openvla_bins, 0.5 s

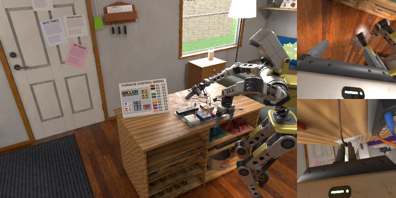R 364 -19 2003, -76 62 19, 14 44 -89, 11. L 509 148 1468, 5 89 45, 88 -25 40, 110. Base. Camera 990, -5 -89 -45

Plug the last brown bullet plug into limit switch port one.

129 73 94 140 109 61 0 128 128 128 128 128 128 255 128 128 128
